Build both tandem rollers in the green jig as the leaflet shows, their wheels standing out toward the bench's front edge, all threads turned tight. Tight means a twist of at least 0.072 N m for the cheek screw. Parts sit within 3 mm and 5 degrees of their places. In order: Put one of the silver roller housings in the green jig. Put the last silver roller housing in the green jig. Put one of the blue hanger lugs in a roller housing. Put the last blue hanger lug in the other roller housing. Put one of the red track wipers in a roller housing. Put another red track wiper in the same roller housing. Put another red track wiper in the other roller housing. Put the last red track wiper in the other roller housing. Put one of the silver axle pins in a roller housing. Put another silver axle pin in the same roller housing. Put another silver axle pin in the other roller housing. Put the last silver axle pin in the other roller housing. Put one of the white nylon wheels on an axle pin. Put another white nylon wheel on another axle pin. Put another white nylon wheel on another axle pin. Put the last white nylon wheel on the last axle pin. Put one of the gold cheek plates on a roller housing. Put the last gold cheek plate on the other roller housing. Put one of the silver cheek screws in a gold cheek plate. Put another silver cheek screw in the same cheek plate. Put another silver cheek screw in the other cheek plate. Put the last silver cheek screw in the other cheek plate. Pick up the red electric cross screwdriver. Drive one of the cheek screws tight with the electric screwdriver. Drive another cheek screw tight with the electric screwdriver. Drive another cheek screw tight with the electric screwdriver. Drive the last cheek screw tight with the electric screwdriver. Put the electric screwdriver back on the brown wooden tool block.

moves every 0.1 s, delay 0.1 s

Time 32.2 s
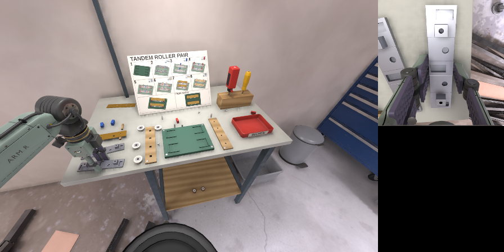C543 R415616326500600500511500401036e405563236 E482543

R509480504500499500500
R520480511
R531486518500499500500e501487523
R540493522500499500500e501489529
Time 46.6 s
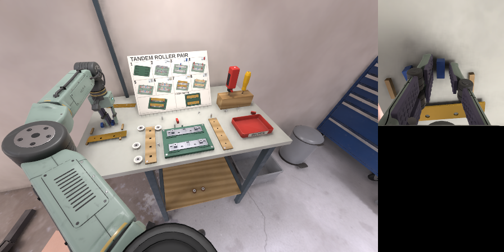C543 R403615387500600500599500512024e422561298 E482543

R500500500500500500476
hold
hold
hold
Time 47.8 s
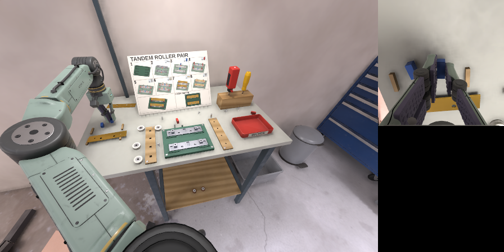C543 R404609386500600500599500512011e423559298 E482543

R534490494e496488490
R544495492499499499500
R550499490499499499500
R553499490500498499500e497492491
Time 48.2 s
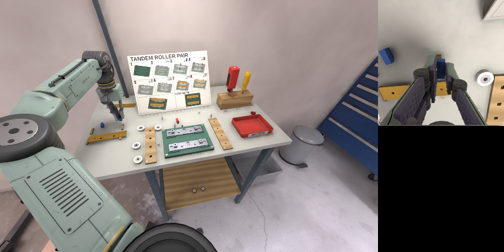C543 R420605384499600500599501514011e422553294 E482543

R553500491e500491494
R554500491500499499500e502491498
R555500491500499499500e504492501
R553500490500498499500e503501506
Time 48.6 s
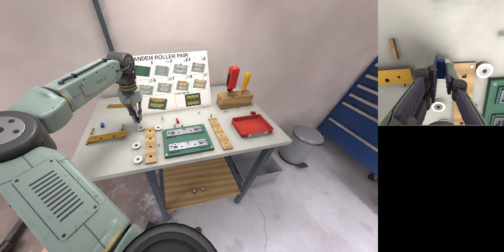C543 R442605379499600501599501516011e422549291 E482543

R554501490e502509509
R553501491499499500500e505504510
R554500491499499500500e510497513
R554499491500498499500e512494513
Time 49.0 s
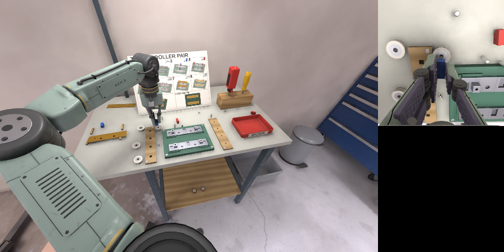C543 R468605375499600500598501518011e425549296 E482543

R553500490500498499500e513494514
R550501491e513503518
R543503493e510513519
R533505494500499499500
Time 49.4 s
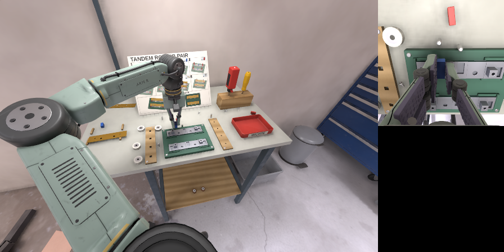C543 R487605371499600500598500520011e429548301 E482543

R520508496
R509509498
R503508500500500500500
hold
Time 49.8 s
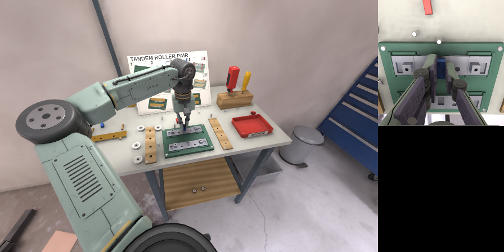C543 R494608370500600500598500521011e431552305 E482543

hold
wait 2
R499501501
R499503501
R500505500
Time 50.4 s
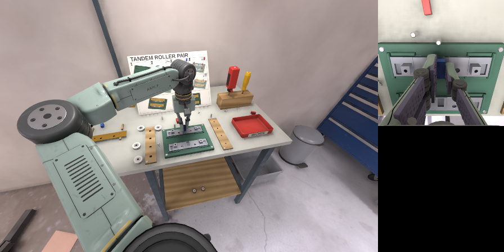C543 R494609370500600500598500521011e431553305 E482543

R500506500
R500505500
R500503500
hold
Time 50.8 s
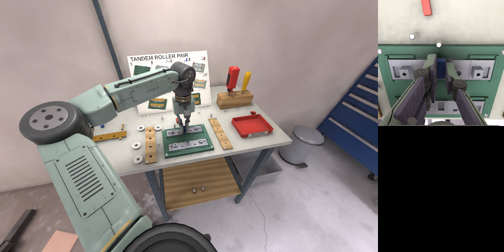C543 R494611370500600500598500521011e431554306 E482543

hold
R500501500499500500510
R500501500500500500509
R500501500500500500500
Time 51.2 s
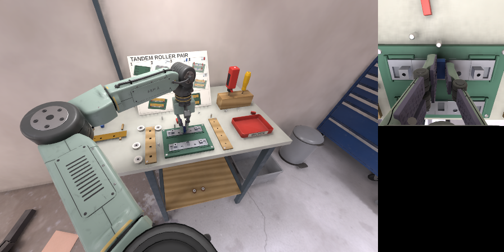C543 R494611370500600500598500521013e431554306 E482543

hold
R499493500
R497481500
R490476501500499500500
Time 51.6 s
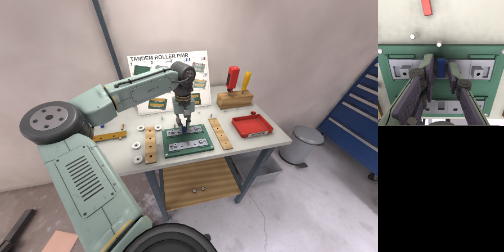C543 R494609370500600500598500521021e431554306 E482543

R479480503e495489489
R464488504500498500500
R452495505500497500500
R445499506500496500504
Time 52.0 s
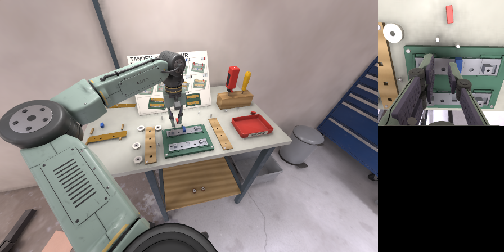C543 R483602371500600500597500523021e429550301 E482543

R444500506500496500500e485504482
R444500506500497500500e487502482
R444500506500497501500e490502486
R443500506500496501500e491504488
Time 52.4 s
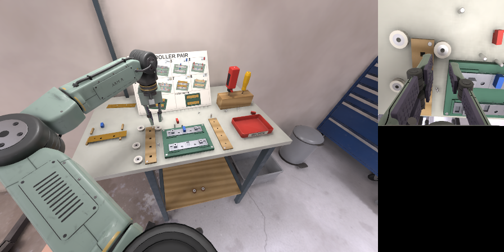C543 R459602374501600500596499528025e422552294 E482543

R443500506500496501500e492505489
R443500506500496500500e494504492
R444500506500497500500e496505496
R445500506500497501500e498505499
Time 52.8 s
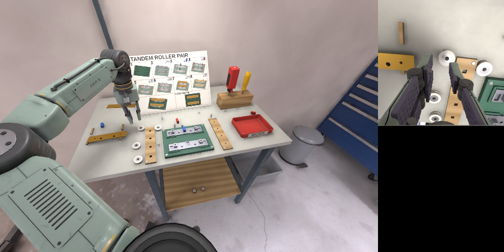C543 R435602377501600500594499533025e419554289 E482543

R444501506500497501500e500504501
R443500506501496501500e502502505
R445500506501496501500e504504510
R448501506500497501500e508504514
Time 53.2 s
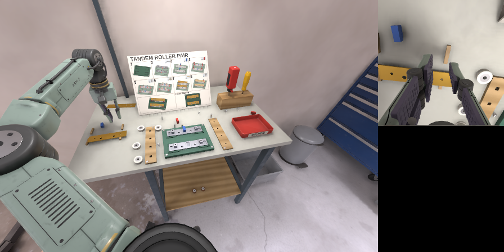C543 R411602379501600500593499538025e418556290 E482543

R452504506500497501500
R464510505
R478517503
R491516503
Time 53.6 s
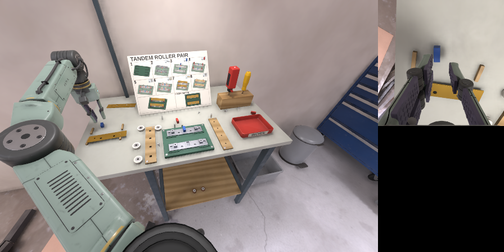C543 R393605381501600500591499541025e422559297 E482543

R497509502500499501500
hold
hold
hold
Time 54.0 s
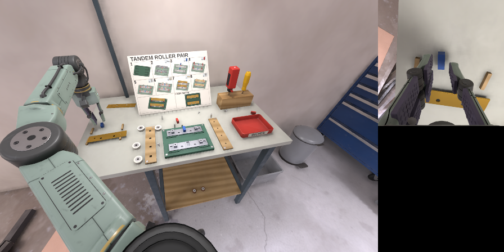C543 R391608381500600499591500542025e422561298 E482543

hold
R500507501501501500500
R500514501501502500500
R500517500
R500514500
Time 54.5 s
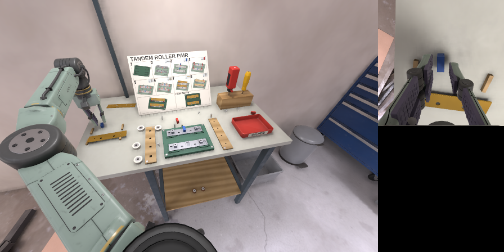C543 R392611382500600500592500540025e421563297 E482543

R500509500
hold
hold
R500500500500500500476
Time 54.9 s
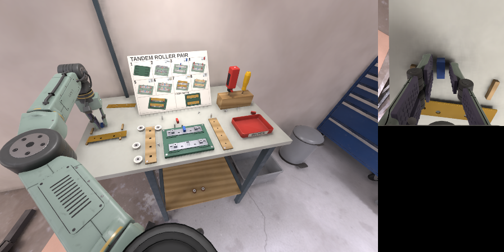C543 R392615382500600500592500540025e420565296 E482543

hold
hold
hold
hold
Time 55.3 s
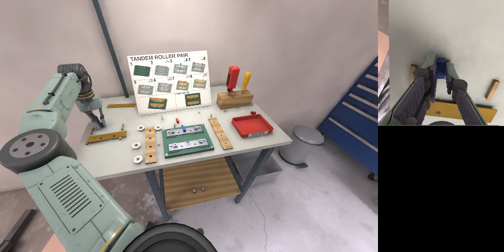C543 R391615382500600500592500540012e420565296 E482543

hold
hold
hold
R507490498500506500500
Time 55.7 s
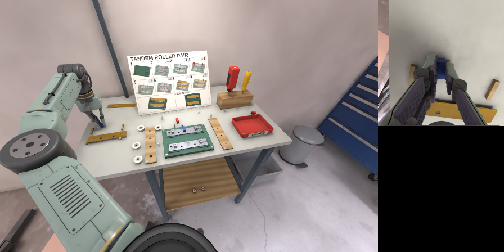C543 R391615382500600500592500540011e420565296 E482543

R516481495500514500500e496487490
R531483491500527500500e491487482
R544492487500540500500e487493476
R552497485499547500500e489496477
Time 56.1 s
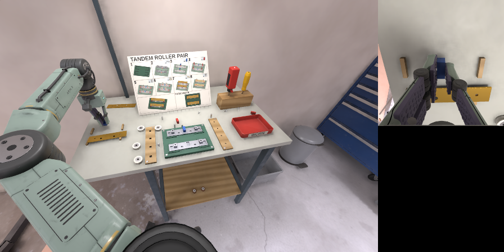C543 R401610379499600501599501513011e418561292 E482543

R555498483499549499500e491498481
R556498483499550499500e493500486
R555498484499549499500e495502490
R556499484499550499500e497503495
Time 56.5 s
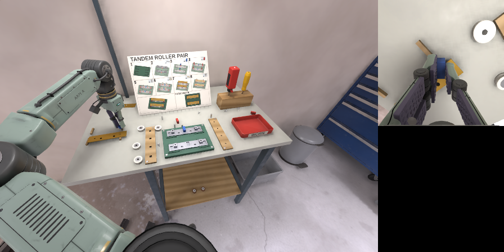C543 R424609372499600501583501444011e414560283 E482543

R554498484499549500500e499503499
R554498484499549500500e500504502
R555498484499549499500e502504506
R556498484499550499500e503505509
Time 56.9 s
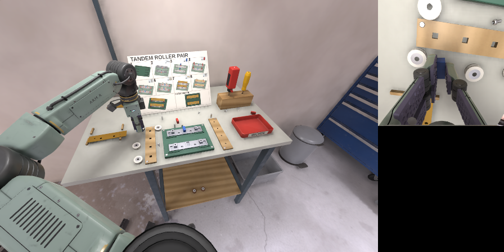C543 R450607364499600501517501401011e413561283 E482543

R556499484499550499500e505505513
R555498484499549500500e507505517
R556498484499550500500e509505520
R555498485500549500500e512491518
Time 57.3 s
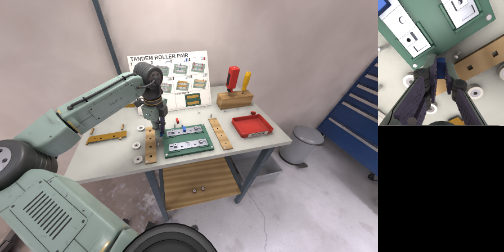C543 R470607358499600501454500411011e415563287 E482543

R554499484499548499500e514488519
R551499485499545499500e515495522
R544501487500539499500e514504522
R529506492500527500500
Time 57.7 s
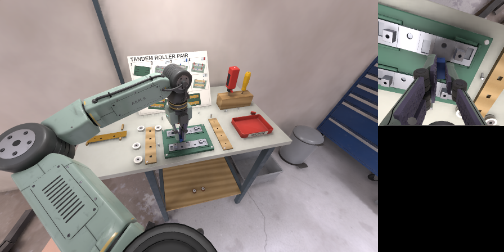C543 R493607351499600500408500460011e421560296 E482543

R516508496500514500500
R506506498500506499500
hold
R500500500
